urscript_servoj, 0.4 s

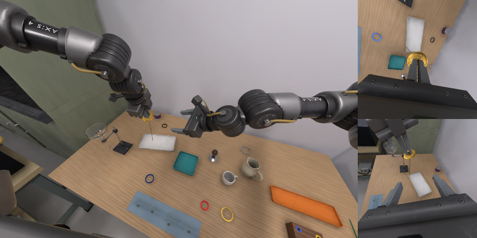R joints 100 24 -97 125 -31 -30 96, 496 66 377, 42 77 -48, 90 -30 30, 80. L joints 134 28 -126 122 -59 4 -96, 528 220 368, 38 1 -93, 92 -9 37, 4. Torso joints 768. Head 9 41. Camera 133 11 712, 74 11 -66, 15 -99 0
servoj([1.7387, 0.4224, -1.6870, 2.1759, -0.5349, -0.5241, 1.6794]) # right
rq_move(70) # right
servoj([2.3442, 0.4922, -2.1965, 2.1246, -1.0376, 0.0744, -1.6828]) # left
rq_move(245) # left
set_torso([0.768])
set_head([0.1509, 0.7220])

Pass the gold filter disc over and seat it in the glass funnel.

servoj([1.7591, 0.4483, -1.6825, 2.2068, -0.5475, -0.5137, 1.7013]) # right
servoj([2.4968, 0.6372, -2.2236, 2.1165, -1.1885, 0.2039, -1.8456]) # left
rq_move(254) # left
set_torso([0.767])
